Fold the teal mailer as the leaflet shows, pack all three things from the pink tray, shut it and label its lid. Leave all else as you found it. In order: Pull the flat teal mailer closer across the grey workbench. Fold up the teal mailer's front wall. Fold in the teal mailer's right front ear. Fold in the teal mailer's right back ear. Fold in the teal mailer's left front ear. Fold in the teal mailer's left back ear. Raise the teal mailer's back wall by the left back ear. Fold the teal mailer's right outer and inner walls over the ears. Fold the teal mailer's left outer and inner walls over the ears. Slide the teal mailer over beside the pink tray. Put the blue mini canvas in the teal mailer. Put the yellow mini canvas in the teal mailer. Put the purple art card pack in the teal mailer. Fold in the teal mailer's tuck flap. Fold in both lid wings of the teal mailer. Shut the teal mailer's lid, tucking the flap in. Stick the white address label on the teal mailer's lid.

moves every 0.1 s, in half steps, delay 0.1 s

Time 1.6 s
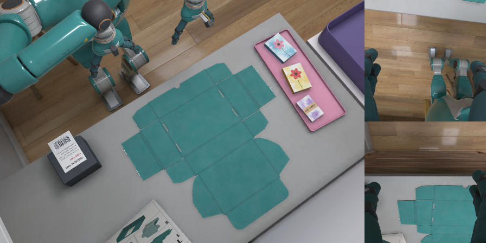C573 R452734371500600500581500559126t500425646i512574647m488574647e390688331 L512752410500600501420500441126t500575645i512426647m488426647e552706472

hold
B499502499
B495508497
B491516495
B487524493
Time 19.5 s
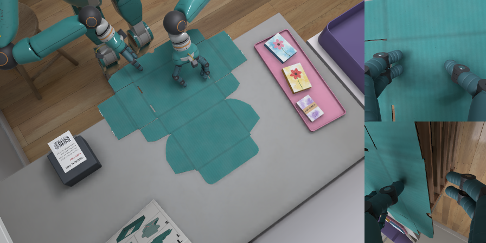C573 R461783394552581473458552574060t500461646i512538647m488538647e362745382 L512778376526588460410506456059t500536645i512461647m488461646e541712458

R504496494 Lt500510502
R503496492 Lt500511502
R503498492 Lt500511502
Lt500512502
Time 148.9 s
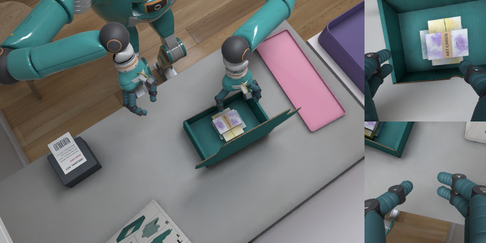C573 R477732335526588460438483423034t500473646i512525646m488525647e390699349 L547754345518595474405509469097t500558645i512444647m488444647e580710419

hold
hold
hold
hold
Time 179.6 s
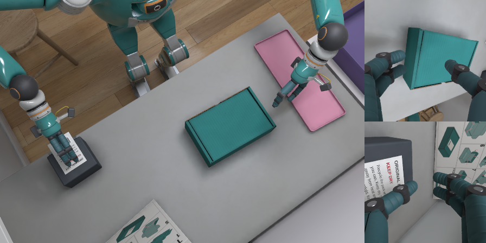C573 R419747300539560430543421456021t500480645i512519647m488519646e351688394 L578742343467587462431451447056t500537645i512464646m488464647e595706439

L501498508 B479524455
B477526452
B480523459
B486515473
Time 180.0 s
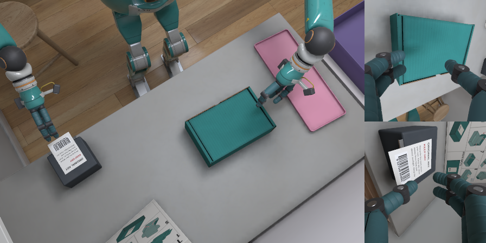C573 R402747321529560425537421451021t500480645i512519647m488519646e347688420 L566742342463586466424451457056t500537645i512464646m488464647e595706435

B495506489
hold
hold
hold
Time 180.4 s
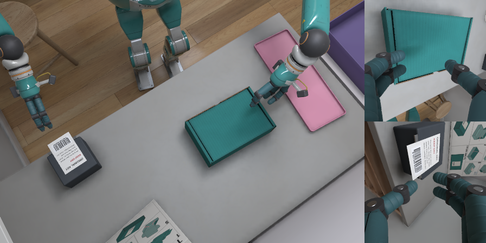C573 R399747325527560425535421450021t500480645i512519647m488519646e347688431 L563742342462587468423451459056t500537645i512464646m488464647e595706433

hold
hold
hold
R500504498i500499500e502510502 Lt500499500i500501500m500501500e500508498
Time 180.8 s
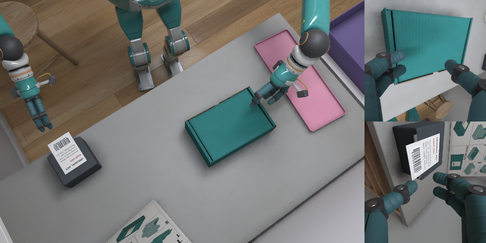C573 R399747325527560425535421450021t500480645i512519647m488519646e347688430 L563742342461586468423451459056t500537645i512464646m488464647e595706433

R504524498498500498500t500501500m500499500 Lt500495500i500505500m500505500
R508544495496500496500
R507554491496500496500 Lt500495500i500505500m500505500
R509556489496500496500 Lt500495500i500505500m500505500
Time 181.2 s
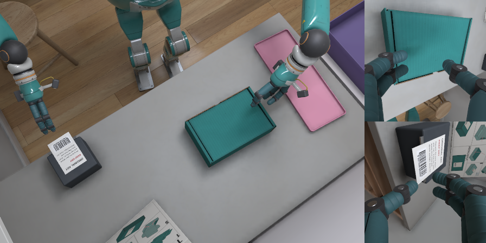C573 R400753324528558424534420451020t500481645i512518647m488518646e347691428 L563742342462586468423451460048t500533646i512468646m488468647e595707433

R517540481 Lt500495500i500505500m500505500
R524524470 Lt500495500i500505500m500505500
R524510468498500500500 Lt500495500i500505500m500505500
R518504477 Lt500495500i500505500m500505500
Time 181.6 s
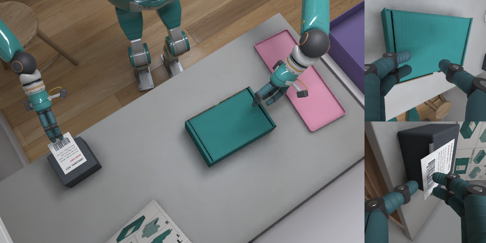C573 R404761319529556423533418453019t500481645i512518647m488518646e347697420 L563742342462587468423451459037t500527646i512473646m488474647e595707433

R509500487 Lt500495500i500505500m500505500
Lt500495500i500505500m500505500
Lt500495500i500505500m500505500
Lt500495500i500505500m500505500
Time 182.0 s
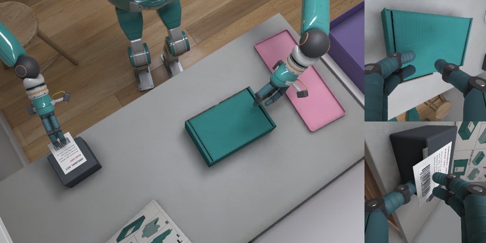C573 R406761317529556422533418453019t500481645i512518647m488518646e348698417 L563742342462587468423451459025t500521646i512479646m488479647e595707433

Lt500495500i500505500m500505500
Lt500495500i500505500m500505500
Lt500495500i500505500m500505500
Lt500495500i500505500m500505500
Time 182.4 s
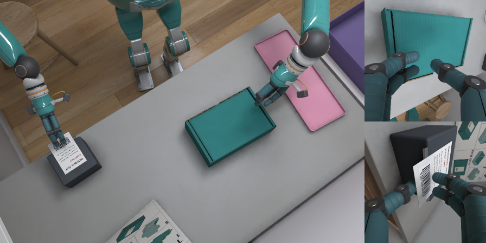C573 R406761317529556422533418453019t500481645i512518647m488518646e348698417 L563742342461586468423451459014t500515646i512485646m488485647e595707433

Li500505500m500504500
Rt500504500i500495500m500496500 Lt500494498i500504499m500504499
Lt500499500i500501500m500501500
Rt500505500i500495500m500496500 Li500501500m500501500
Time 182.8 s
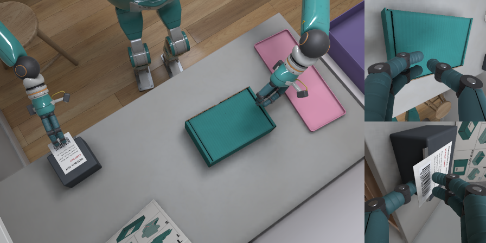C573 R406761317529556422533418453016t500483645i512516647m488516646e348698417 L563742342461586468423451459003t500510645i512490646m488490646e595707433

Rt500505500i500494500m500496500
Rt500504500i500494500m500496500
Rt500504500i500494500m500496500
Rt500504500i500494499m500495500
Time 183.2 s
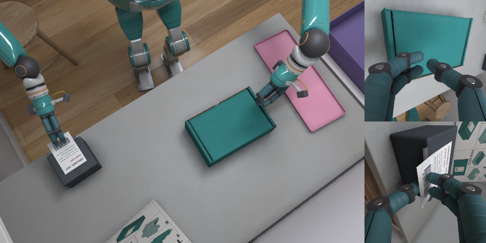C573 R406761317529556422533418453005t500488645i512510647m488512646e348698417 L563742342462586468423451459004t500511645i512490646m488490646e595707433

Rt500505500i500499499m500495500
Rt500499500m500495500
Rt500501500i500498499m500500499
Rt500509496i500491497m500495498
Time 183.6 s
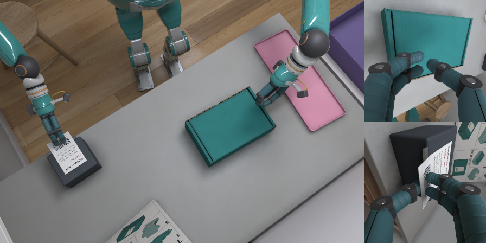C573 R406761317529556422533418453001t500490646i512509647m488507647e348698417 L563742342462586468423451459003t500511645i512490646m488490646e595707433

Rt500517491i500486494m500490495
Rt500521489i500482492m500485493
Rt500519489
Rt500518490m500485493
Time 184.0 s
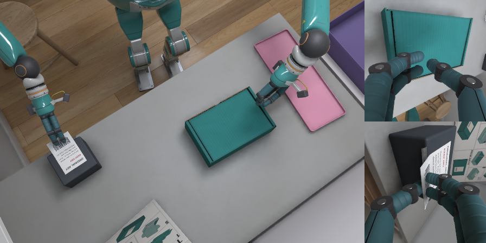C573 R406761317529556422533418453000t500493645i512508646m488507646e348698417 L563742342461586468423451459003t500511645i512490646m488490646e595707433

hold
hold
hold
R491500513
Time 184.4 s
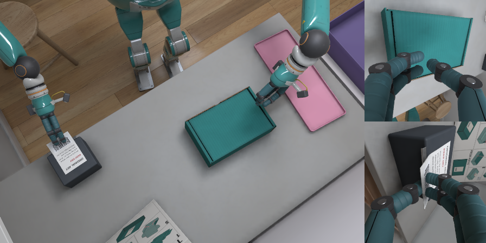C573 R406761317529555422533418454000t500494644i512507646m488506646e348698417 L563742342461586468423451459003t500511645i512490646m488490646e595707433

R486496521 L498498500
R480492530
R482488527t500516491i500481490m500485492
R486486521 L500500500502500500500
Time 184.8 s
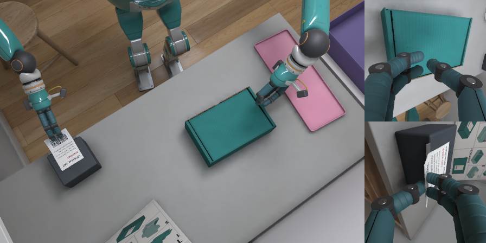C573 R403759321529556422533418453000t500495643i512508647m488507646e347696421 L563742342461586468423451459003t500511645i512490646m488490646e595707433

R485476519t500514493m500483491
R480446526e500470550
R484414527t500512494i500481490m500482490e506456560
R512410505
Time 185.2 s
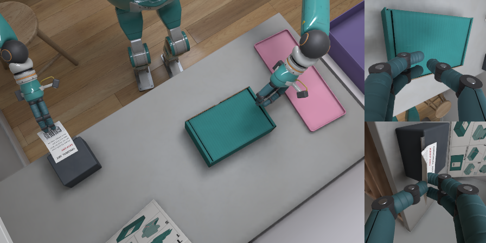C573 R399750326529556422533418453000t500496643i512507647m488507646e346692429 L563742342462587469423451459003t500511645i512490646m488490646e595706433

R549424478 L500502500
R574446468
R584462474498502498500
R593476481
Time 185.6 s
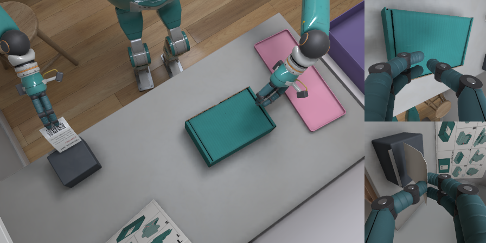C573 R410735322529556422533418453000t500496643i512507647m488507646e348689428 L563742342462587469423451459003t500511645i512490646m488490646e595706433

R597488487496502498500
R599496489496502496500
R600496490496502496500
R602496490496502498500
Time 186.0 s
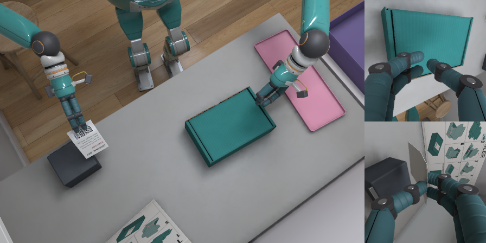C573 R432733319528553420530416455000t500496643i512507647m488507646e352697409 L563742342462587469423451459003t500511645i512490646m488490646e595706433

R600496492496502498500e559544403
R600498494496502496500e567538411
R600498496496502496500e578534416
R599500505496502498500t500512494i500481490
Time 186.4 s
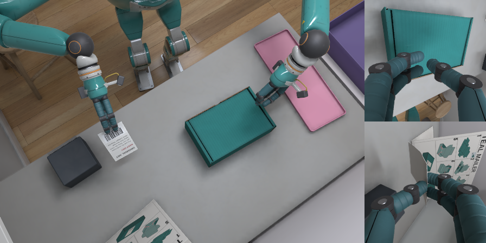C573 R454732318528551419528414457000t500496643i512507647m488507646e364707388 L563742342462587469423451459003t500511645i512490646m488490646e595706433

R599500513496502498500
R598500519496502498500
R596502523496502498500
R598504525496502496500
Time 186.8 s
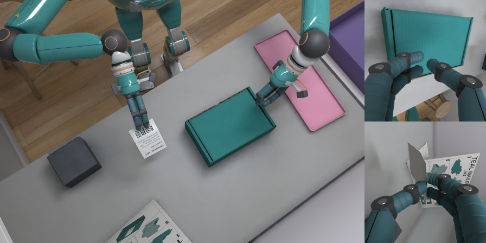C573 R476732321527548417526413459000t500495643i512507647m488506646e383713373 L563742342462587469423451459003t500511645i512490646m488490646e595706433

R598504525496502496500
R598502525496502498500
R596502525496502498500
R596502525496502498500
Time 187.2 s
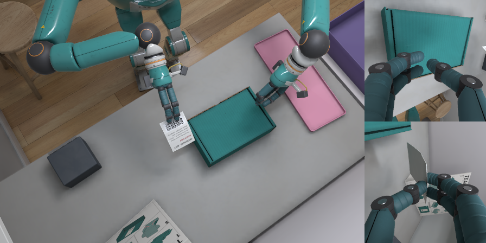C573 R497732326527545415524411461000t500495643i512507647m488506646e406717365 L563742342462587469423451459003t500511645i512490646m488490646e595706433

R598502525496502498500
R596504525e601486504
R598504525496500496500e597460513
R596502525496502496500t500511495m500482490e598456521
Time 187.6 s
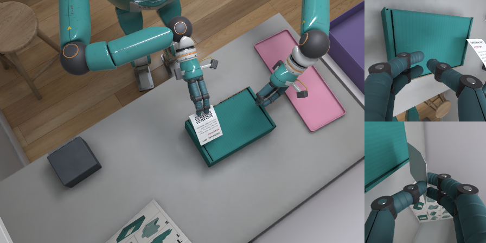C573 R519733332526542413522410463000t500495643i512507647m488506646e429716364 L563742342462587469423451459003t500511645i512490646m488490646e595706433

R590502523498502498500e592458527
R555502514e556470520
R516500505
hold
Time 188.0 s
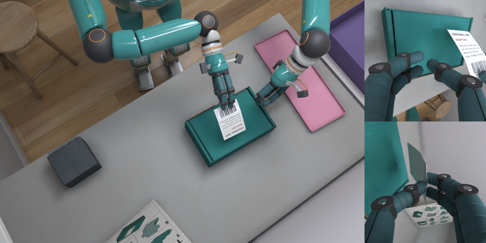C573 R534733335525540412520409464000t500495643i512507647m488506646e447708369 L563742342461587469423451459003t500511645i512490646m488490646e595706433

hold
hold
hold
R503518492498496502500
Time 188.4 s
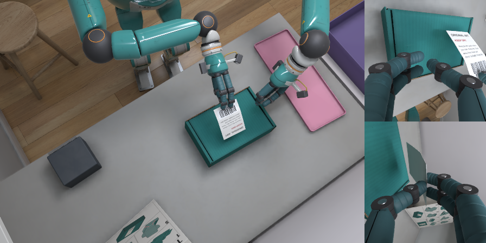C573 R534733335526540412520409464000t500495643i512507647m488506646e447708369 L563742342462587469423451459003t500511645i512490646m488490646e595706433

R507534485498492504500
R507540483498492504500
R505540488498492504500 L498502498
R502542496 L491514487
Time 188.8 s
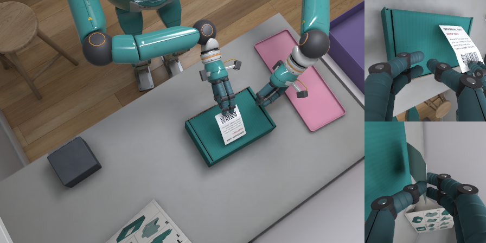C573 R535740333529540413525409466000t500495643i512507647m488506646e446710368 L563742342462587469423451459003t500511645i512490646m488490646e595706433

R498538506502498502500 L484526473
R495540512508500503500 L479530467
R491538515510500505500 L479530467
R491538515513500509500t500511496i500481489m500481489 L479530467
